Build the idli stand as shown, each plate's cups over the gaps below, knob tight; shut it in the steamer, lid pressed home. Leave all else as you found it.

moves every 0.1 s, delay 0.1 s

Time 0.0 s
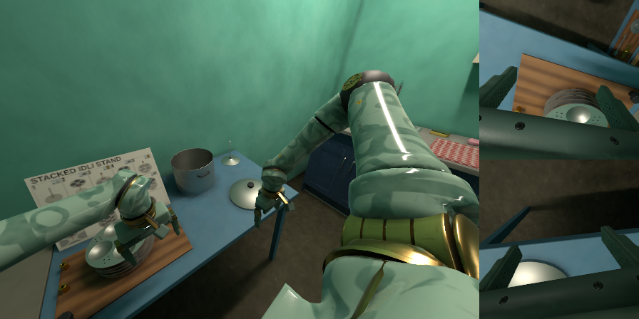C533 R526635349500600499427500431110e565519340 L440617311500600499428500430110e407550248 E457533

hold
E510503
E535512
E569523
E600533
E618539
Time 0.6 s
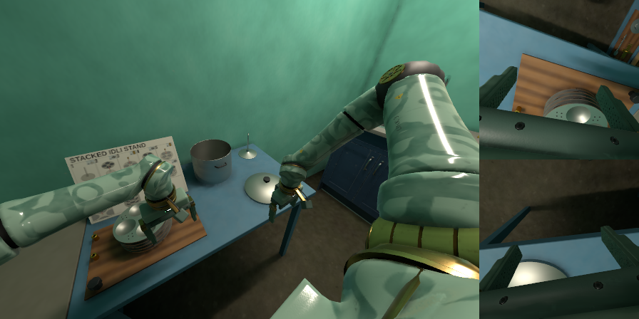C536 R546634343500600499417500445110e583518327 L454616320500600499417500444110e412549263 E466537

E618539
E599533
E566522
hold
hold
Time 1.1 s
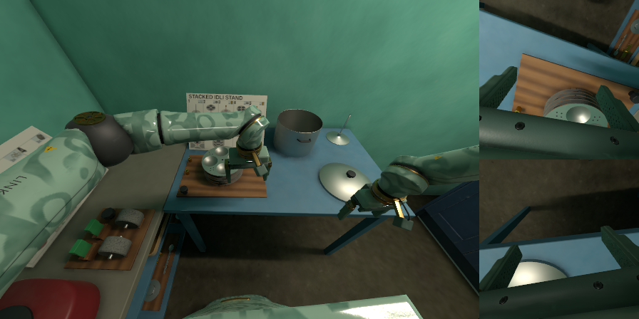C546 R598630305500600499400500494110e622514273 L507612332500600500400500493110e441545304 E496547

hold
hold
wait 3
L501500499
L503500498500499498500
L506501497499498495500
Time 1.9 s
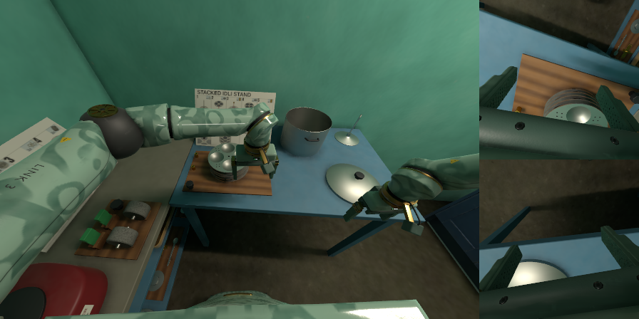C547 R600630303500600499400500497110e623514270 L510612332500600500400500495110e444545306 E498547

R499499499 L510502496498497493500e496503500
L515503494497495490500e497503500
L519502492496494487500e495505500
L523500490495492485500e492508499
L526498488493490482500e490511499
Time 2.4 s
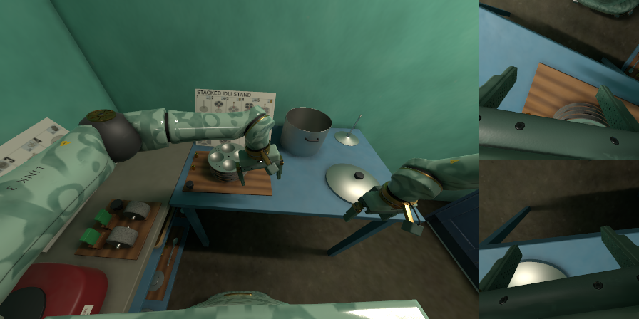C547 R599630302500600499400500497110e623514270 L517613329517598495402517486110e442547306 E498547

L530495488491487480500e490511499
L533491488489485477500e490511499
L534486488487483475500e488514498
L534479490484480473500e487516497
L532473493481478472500e486517496
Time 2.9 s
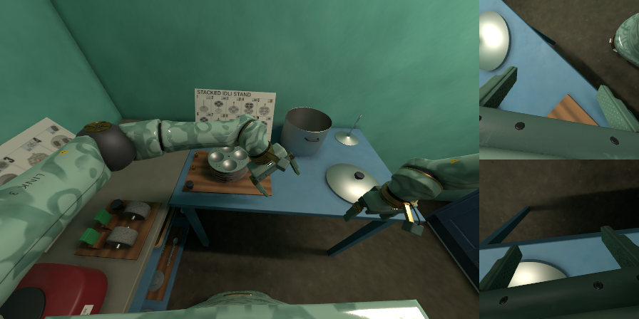C547 R599630302500600499400500497110e623514270 L534609323557582488423547456110e437553305 E498547

L530466499478476471500e486517496
L525461505475474470500e485518495
L518457511472473469500e484518494
L509455519469472468500e484519492
L499456527468471468500e484520491
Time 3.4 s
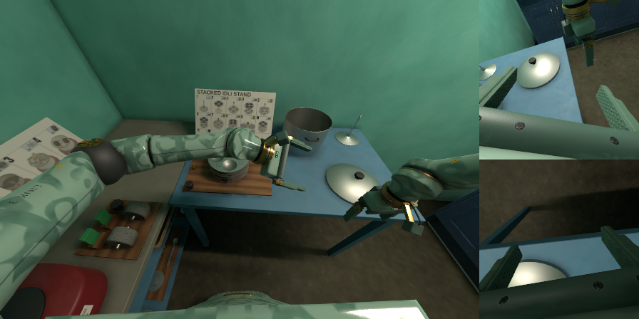C547 R599630302500600499400500497110e623514270 L548589325593536498482542411110e429561303 E498547

L489459534466470468500e484520490
L478465539465471468500e484520490
L468471543465471467500e484520489
L458482546466470468500e485520488
L449491544467471468500e485518487
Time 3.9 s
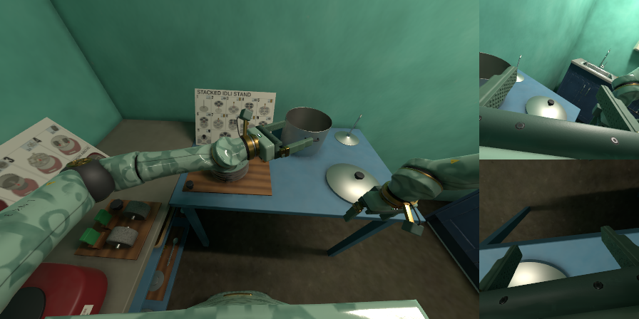C547 R599630302500600499400500497110e623514270 L537571345590492543540474412110e421570298 E498547

L442501541468471468500e485517486
L438509536471471470500e486516486
L435517530473471472500e487515487
L433523523475471474500e487514487
L434526515478472477500e488512487
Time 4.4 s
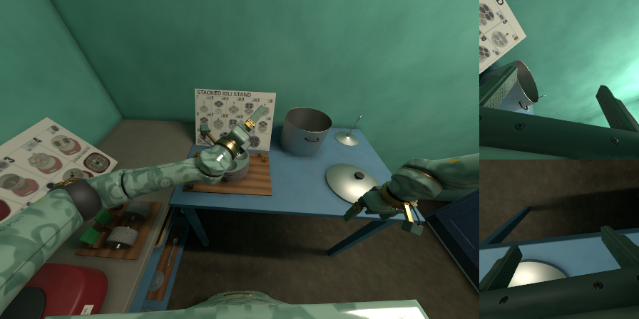C547 R600630302500600499400500497110e623514270 L506575364548490587541415467110e413578291 E498547

L437528507481473479500e489511488
L440529501484474482500e490510488
L445528496486475485500e492509489
L451524492488477487500e493508490
L456522490490480490500e493507490
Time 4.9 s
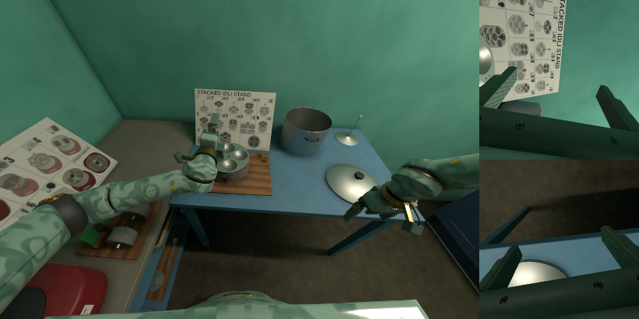C547 R600630302500600499400500497110e623514270 L474590366503510599513401510110e406583284 E498547

L462519488492482492500e494506491
L466516488494484494500e495505493
L472513489495487495500e495504494
L478509490496490497500e496503495
L484506492498492498500e498502496
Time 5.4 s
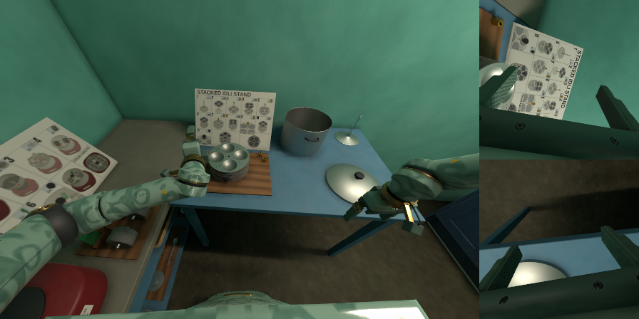C547 R600630302500600499400500497110e623514270 L456599360477524594496403523110e402586280 E498547

L489504494499494499500e499502497
L495502497499497499500
hold
hold
hold
hold
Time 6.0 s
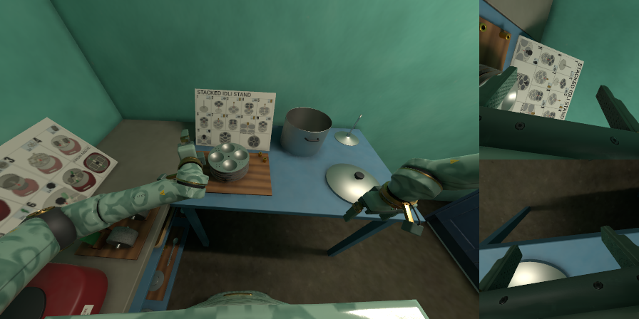C547 R600630302500600499400500497110e623514270 L453601358472526592492403525110e402587279 E498547

R500499500
R498498503502503502500
R495496507504507506500e505501492
R492494512506512510500e507502488
R490490519509516514500e510504483
R488486526512520517500e513507478
R488480534515524521500e514509475 L499499499
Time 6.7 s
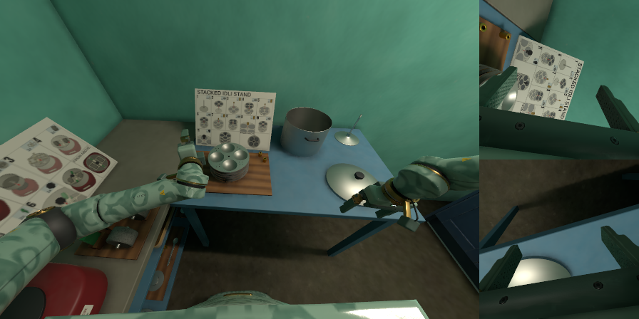C547 R596627308487599509402486512110e626515265 L453600358472526592492403525110e402587279 E498547

R490474542517528524500e515515473
R494467548519531527500e516520470
R500460553521533531500e515526470 L500500500
R509454555523536533500
R520450556523539535500
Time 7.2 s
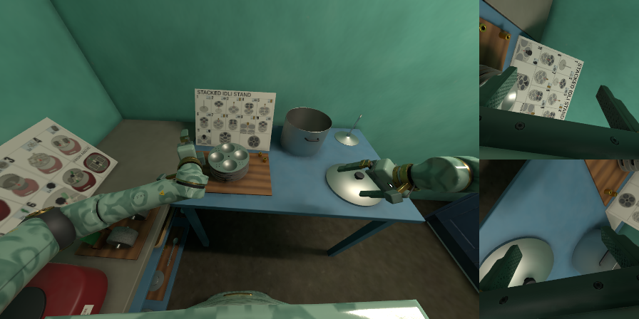C547 R591612331460576551437437545110e634523251 L452600358472526592492403525110e402587279 E498547

R529450553522540537500
R538455547520541539500
R543465539517541539500e500550492
R543477532513540539500e496553500
R536491527509537539500e492550509
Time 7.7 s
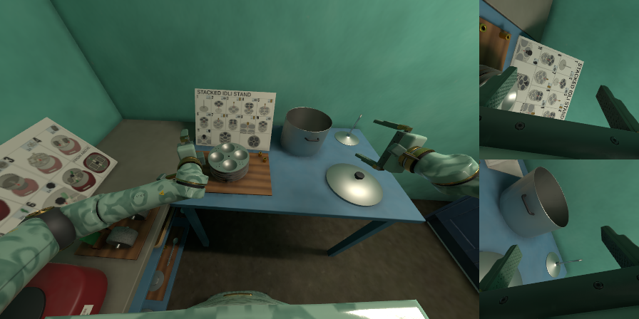C547 R607588358482526595527408530110e637545242 L452600358472526592492403525110e402587279 E498547

R526505522504534539500e487548518
R512516519500530537500e484543524
R496521518496525535500e481536529
R480523516492519532500e479529533
R467523515489514529500e477524535
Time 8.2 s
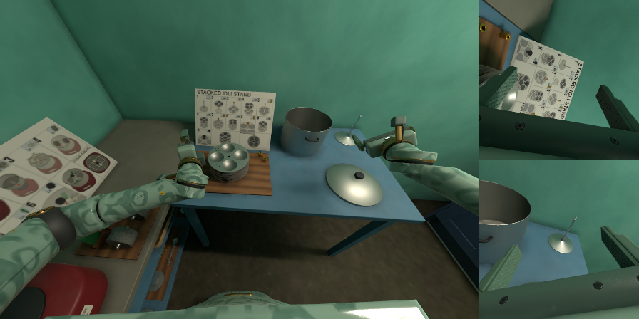C547 R617591371523526594586450492110e630568251 L452600358472526592492403525110e402587279 E498547

R458519513488510525500e477518535
R454514511488506521500e478511533
R452509508488502517500e479507530
R455505506489500514500e482503526
R460502504491499511500e484501523
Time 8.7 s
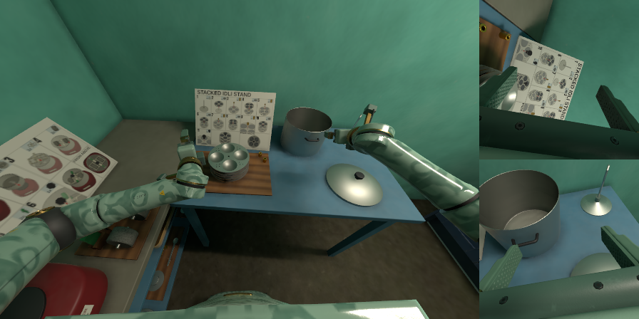C547 R595600378520555581598489484110e619577269 L452601358472526592492403525110e402587279 E498547

R468499502493499508500e487500517
R477498500495498505500e490500512
R487498500497499503500e495499507
R495499500
hold
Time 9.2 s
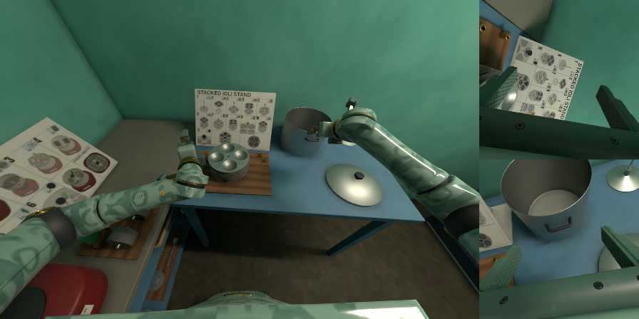C547 R580600379510567574599500487110e612577277 L452601358472526592492403525110e402587279 E498547

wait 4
R500499499
hold
hold
hold
B501499500
B503496500
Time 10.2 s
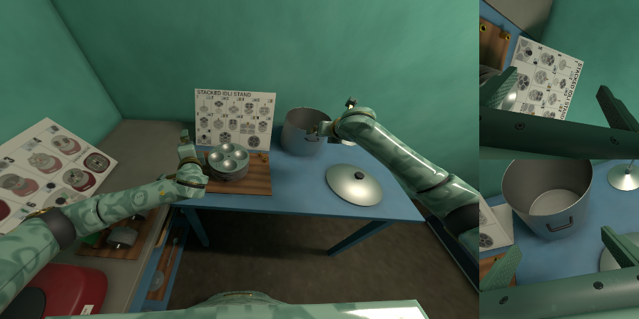C547 R580600379510567574599500487110e612577277 L452601358472526592492403525110e402587279 E498547

B506491499
B510485499
B513479498
B516475498
B519471498
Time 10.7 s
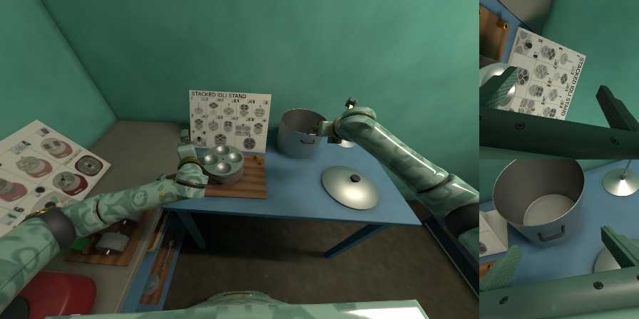C547 R580600379510567574599500486110e611577277 L453601358472526592492403525110e400587278 E498547

B522467497
B524463497
B526461497
B527459497
B528458496
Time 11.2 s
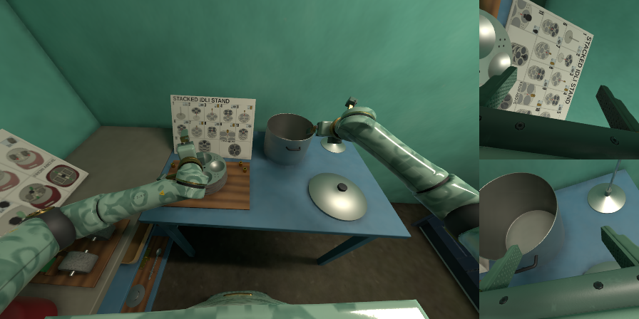C547 R580600379510567574599500487110e610577276 L452600358472526592492403525110e399587277 E498547

B528457496
B528458497
B527459497
B526461497
B524462497
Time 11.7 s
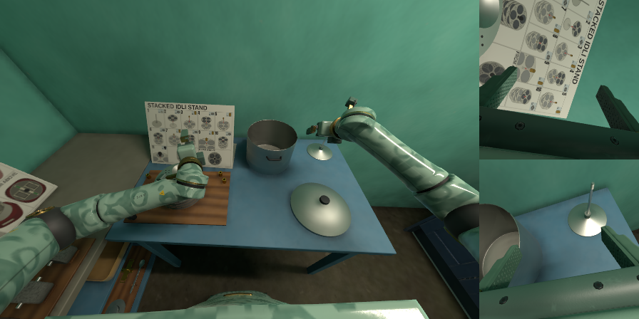C547 R580600379510567574599500487110e610577276 L452601358472526592492403525110e399587277 E498547

B522466497
L500499499 B520469497
B518473498
B515478498
B511483499
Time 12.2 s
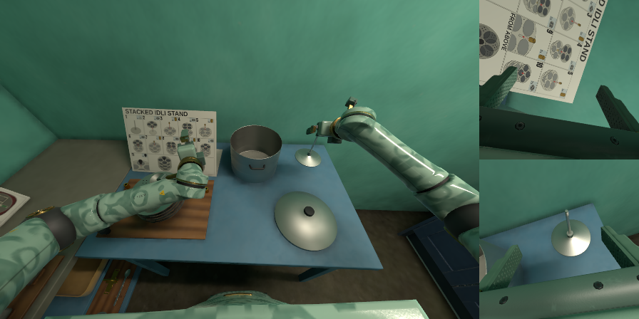C547 R580600379510567574599500487110e611577276 L452601358471526592492403525110e400587277 E498547

B507489499
B504494500
hold
hold
hold
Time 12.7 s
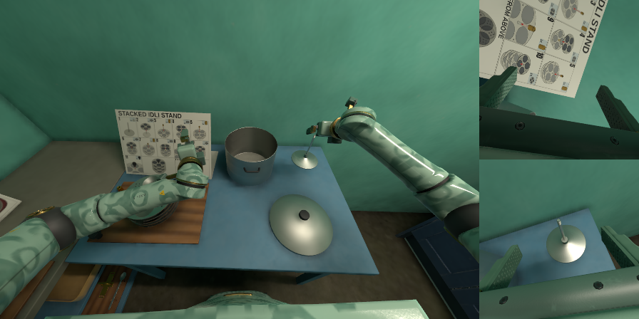C547 R580600379510567574599500487110e612577277 L452601358472526592492403525110e402587279 E498547

hold
hold
hold
hold
R501506504500500500460
R501513509501500501460
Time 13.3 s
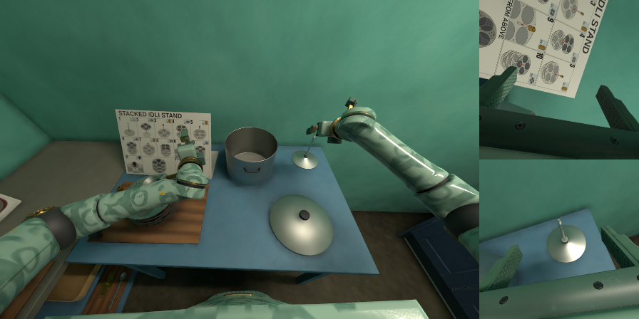C547 R580600379510567574599500487110e612577277 L452600358472526592492403525110e402587279 E498547

R501519514501500501460
R502522516501500501474
R503524517501500501500
R502524516
R502520514501500501500
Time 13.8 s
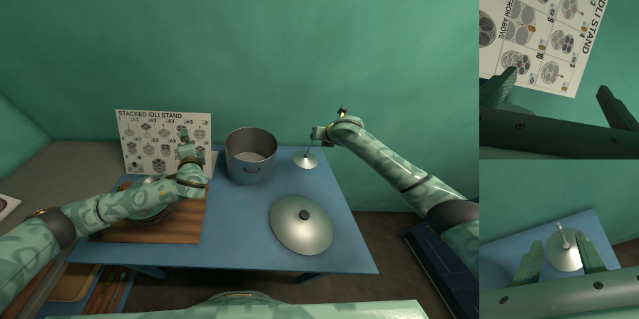C547 R581612387509566574599502487045e608580280 L452600358472526592492403525110e402587279 E498547

R501514510
R501507505
R501501501501500500500
R500499500
hold
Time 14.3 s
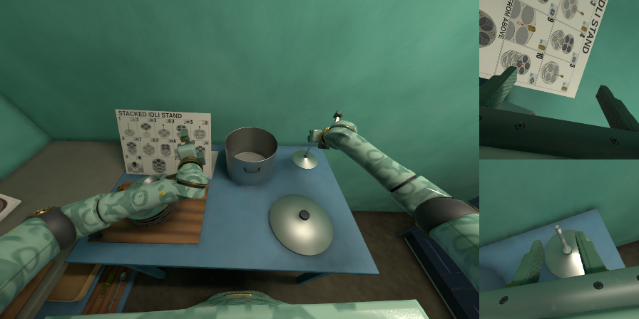C547 R581617391508565575599503487045e604582282 L453600358472526592492403525110e402587279 E498547

R500500501
R501504505
R502509509
R502513513
R503513514
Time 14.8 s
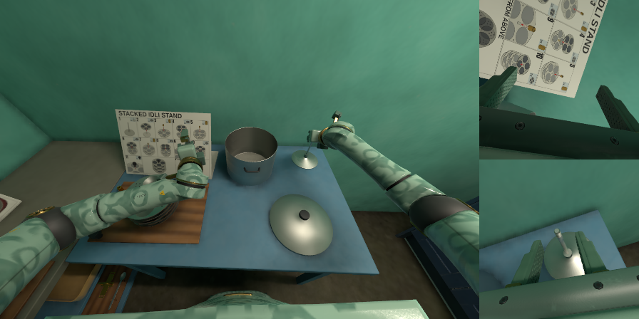C547 R581620394508565575599503487045e602582283 L452600358472526592492403525110e402587279 E498547

R502510512
R501507508
R500504504
R501502502
R500500501
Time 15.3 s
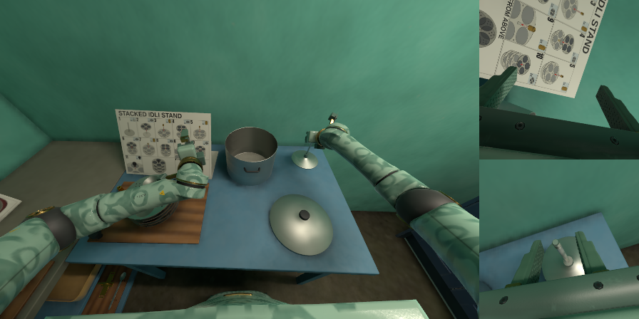C547 R582625399508565575599503487045e597581287 L453600358472526592492403525110e402587279 E498547

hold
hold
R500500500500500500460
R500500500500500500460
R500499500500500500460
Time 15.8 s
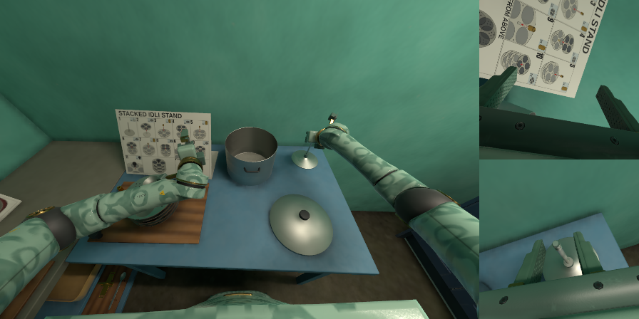C547 R582625399508565575599503487024e597581288 L452600358472526592492403525110e402587279 E498547

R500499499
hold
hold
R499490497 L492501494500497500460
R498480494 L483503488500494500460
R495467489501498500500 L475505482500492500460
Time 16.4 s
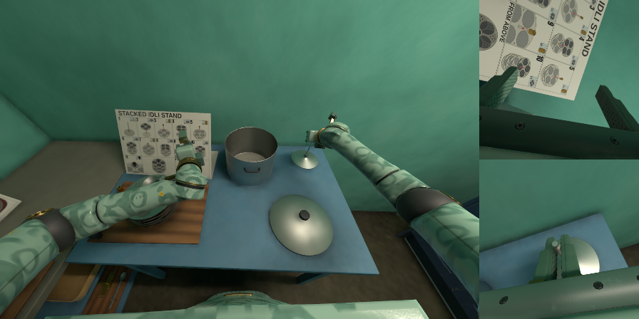C547 R582623398508566575599503487007e597581287 L450601356469526591491403525093e401587278 E498547

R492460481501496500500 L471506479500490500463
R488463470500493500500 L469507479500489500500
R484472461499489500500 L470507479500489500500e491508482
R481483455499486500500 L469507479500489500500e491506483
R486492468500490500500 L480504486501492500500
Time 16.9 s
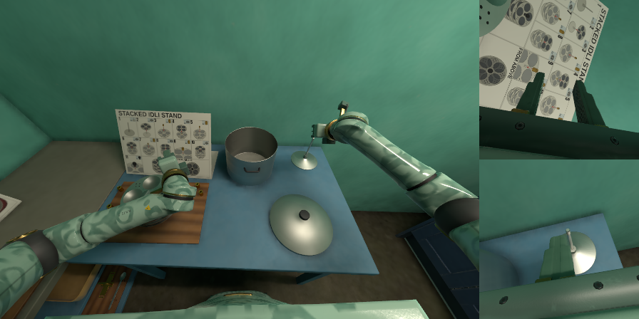C547 R576605384499565576600503499000e610578280 L435605346453526584487404523040e396592268 E498547

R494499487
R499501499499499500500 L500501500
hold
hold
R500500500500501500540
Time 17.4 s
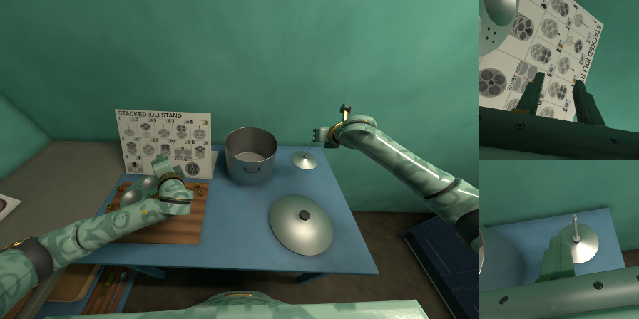C547 R574604378494565576600502505000e615576275 L431606343449526582486403522040e395593265 E498547

R504507505500503500500
R507515511500506500500
R510522516500509500500
R512526519500510500500
R511526521501509500500
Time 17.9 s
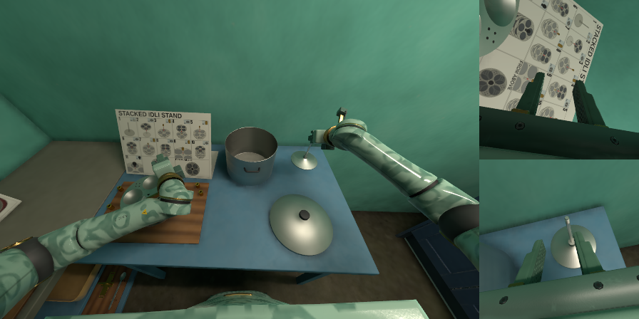C547 R577612384502566576600503495040e611579277 L431605343449526582486403522040e395594265 E498547

R509525522501507500500
R506523522
R504519521500501500500
R503514517
R502510512
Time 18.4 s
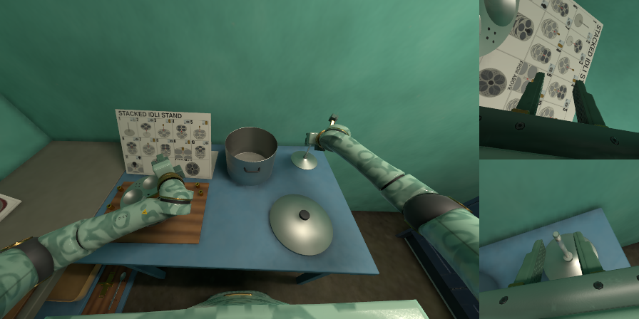C547 R580624396508566575599503488040e600582285 L431605343449526582486403522040e395594265 E498547

R501505507
R500502503
hold
hold
R500499499500500500460
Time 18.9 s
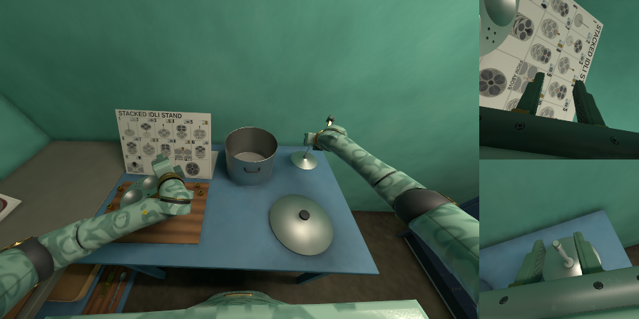C547 R581626399508565575599503488040e597582287 L431605343449526582486403522040e395593265 E498547

hold
R501500500
hold
R500500500
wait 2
R500494500
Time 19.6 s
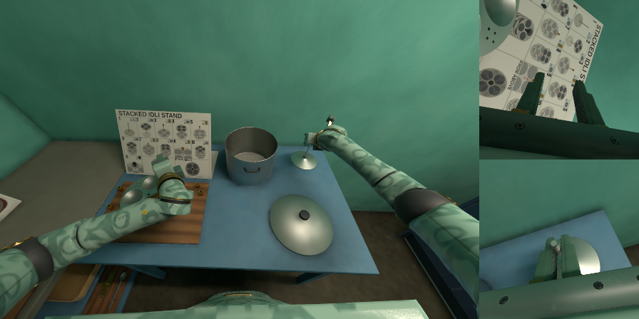C547 R581626398508565575599502488008e597582287 L431605343449526582486403522040e395593265 E498547

R500488500
R500481500
R500478499
R500480499
R500485499
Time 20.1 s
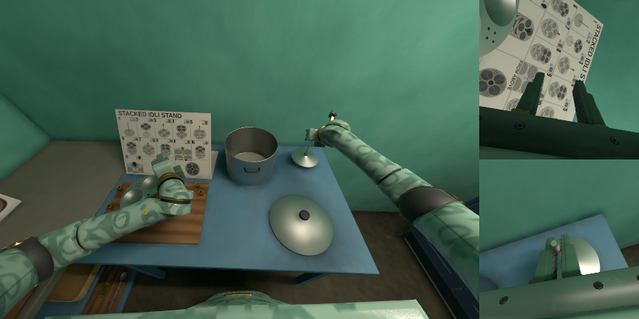C547 R581620398508566575599503488008e599580287 L431605343449526582486403522040e395593265 E498547

R499491500
hold
hold
R500499499
R500498498 L498500498
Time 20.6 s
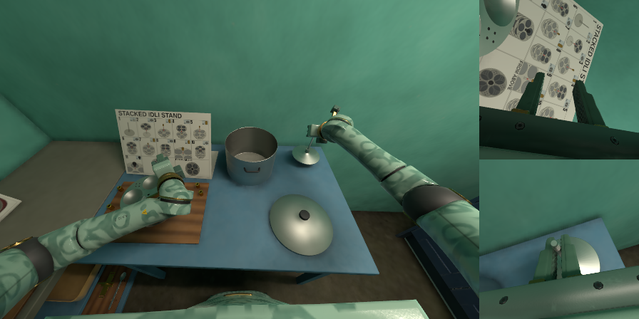C547 R581616398508566575599503488008e599579288 L431606343449526582486403522040e395593265 E498547

R497494492 L492501494500497500500
R494488485 L485503489500495500500
R490482474501498500500 L478504484500492500500
R486479464501496500500 L473505480500490500500
R483479456500493500500 L471506479500490500500
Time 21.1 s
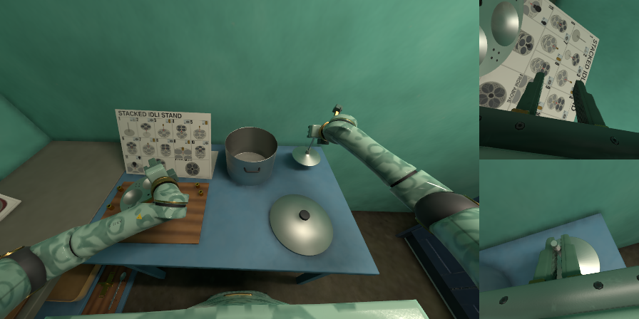C547 R578611390506565576599503489008e604579284 L424607338442526577484403520040e394595261 E498547

R481482452500489500500 L472506479500490500500
R479488449500484500500e530493468 L476505483500491501500e494502486
R478493448500480500500 L482504487500493501500e495500491
R477495447500479500500 L491502493
R475496447500478500500 L497500497
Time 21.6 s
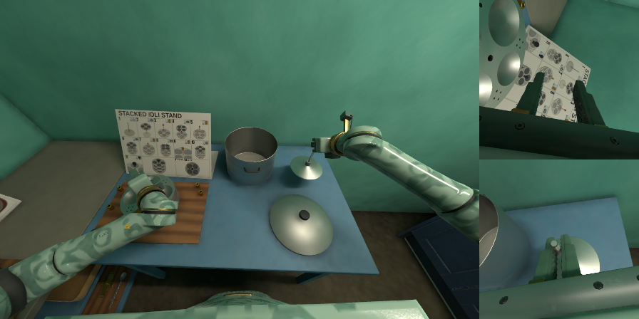C547 R568604364487565575599503515008e619576268 L412610329431526568482403518040e390596252 E498547

R471497448500478500500
R466498451500479500500
R460499457500481500500
R455500462500483500500
R450501469500485500500
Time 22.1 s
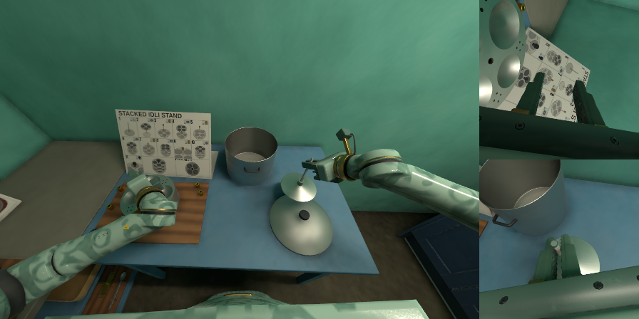C547 R550603339461564566587502550008e629568257 L412610329431526568482403518040e390596252 E498547

R447502476500487500500
R444502482500490500500
R443503487500492500500
R444502489500492501500e461533525
R444503489500492501500
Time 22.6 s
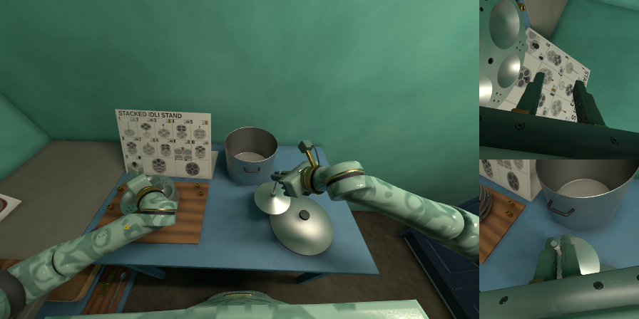C547 R522604328450565557576501565008e617581267 L412610329431526568482403518040e390596252 E498547

R445503489500492501500
R446504489500493500500
R451511490500494500500
R460518492500495500500
R473526493500496501500
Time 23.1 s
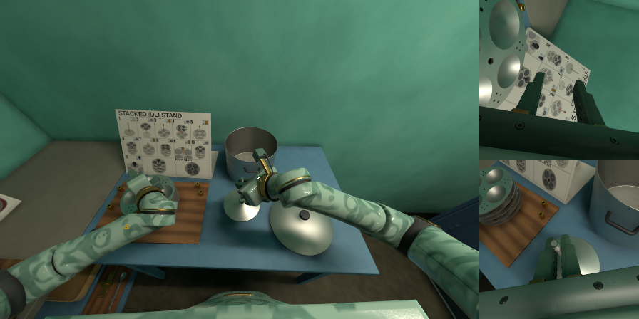C547 R494608323443564551567501574008e595594277 L412610329431526568482403518040e390596252 E498547

R484529495e488514490
R493527497499499500500e493511489
R498520498
R500511499
hold
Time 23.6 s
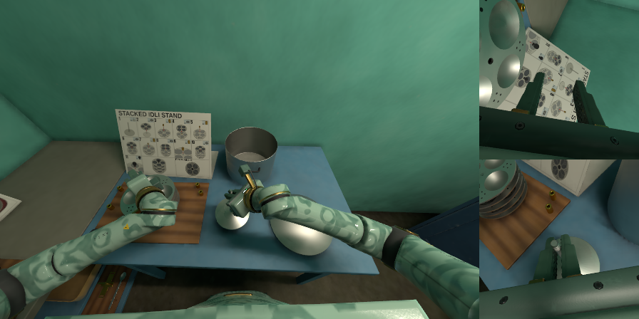C547 R487621321441564549565502576008e588600274 L412610329431526568482403518040e390596252 E498547

hold
hold
R501502500
R501505500
R501506499
R501505499
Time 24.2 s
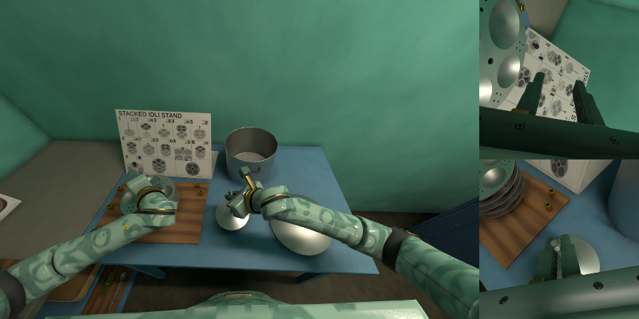C547 R487623321441564549565502576008e588601273 L412610329431526568482403518040e390596252 E498547

R501503499
R500501500
hold
hold
R500499500
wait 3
R500500500500500500532
hold
